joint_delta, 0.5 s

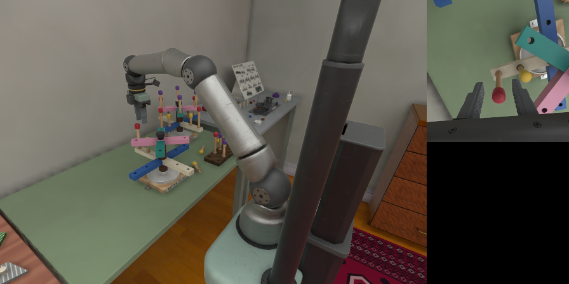R joints 3 38 -6 62 2 80 94, 660 -80 242, 0 -3 -100, -98 22 0, 40. Torso joints 464. Base. Camera -98 526 618, 48 -75 -46, -83 -55 4

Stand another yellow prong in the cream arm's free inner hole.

R548441487660375336335500 B500500500
